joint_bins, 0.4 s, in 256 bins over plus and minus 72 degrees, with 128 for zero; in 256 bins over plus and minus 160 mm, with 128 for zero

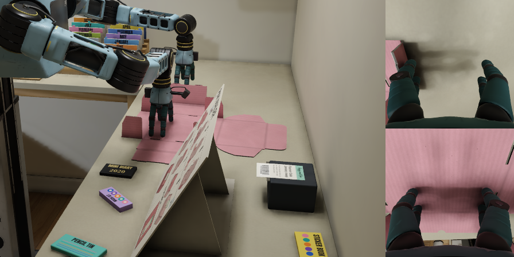R joints 66 -5 -92 74 -113 83 1, 393 108 15, 0 0 -100, -17 -98 0, 112, tips 19 -66 131, 19 66 131, -19 67 132, -19 -66 131. L joints 43 66 -50 93 69 -87 -80, 469 412 62, 1 6 -100, 19 98 6, 112, tips 19 66 131, 19 -69 130, -19 -69 130, -19 66 131. Torso joints 703. Base. Camera 451 -1452 655, 3 92 -39, 100 -2 3

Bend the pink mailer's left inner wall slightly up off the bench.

128 128 128 128 128 128 128 231 128 128 128 128 128 128 128 127 128 128 128 128 123 124 126 125 126 135 128 255 128 128 128 128 129 129 128 131 130 128 128 128 128 128 128 128
